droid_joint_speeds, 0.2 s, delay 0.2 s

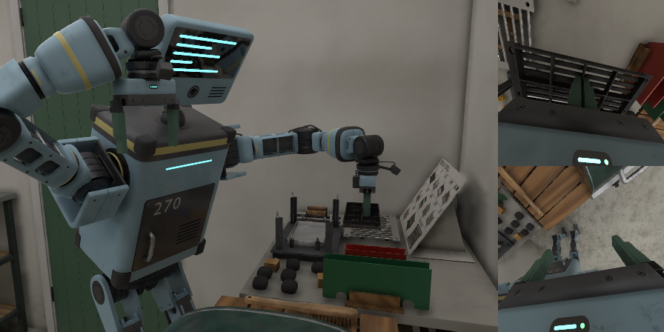R joints 158 54 -88 110 -47 115 -113, 326 -266 441, 0 0 -100, 0 -100 0, 110. L joints 120 70 -96 97 93 -91 49, 480 443 158, 1 0 -100, 38 -92 0, 3. Torso joints 451. Base. Camera 961 -747 532, -62 77 -18, 78 62 -2

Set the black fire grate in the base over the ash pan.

[0.01, -0.01, 0.00, -0.01, 0.00, 0.00, 0.00, 0.00, 0.08, 0.55, 0.19, 0.73, 0.13, -0.24, 0.20, 1.00, -0.002, 0.000, 0.000, 0.00]
